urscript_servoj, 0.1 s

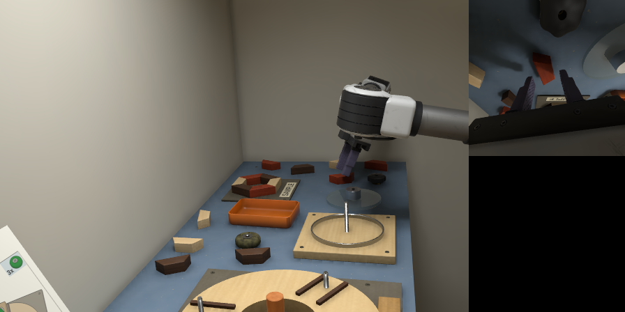R joints -35 102 90 113 100 96 62, 731 -111 40, 31 25 -92, -66 75 -1, 44. Torso joints 572. Camera 163 1063 467, 60 -75 -27, -79 -60 -9
servoj([-0.6168, 1.7799, 1.5690, 1.9683, 1.7448, 1.6774, 1.0812])
rq_move(152)
set_torso([0.572])

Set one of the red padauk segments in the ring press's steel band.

servoj([-0.6140, 1.7497, 1.5882, 1.9733, 1.7783, 1.6739, 1.0790])
set_torso([0.573])
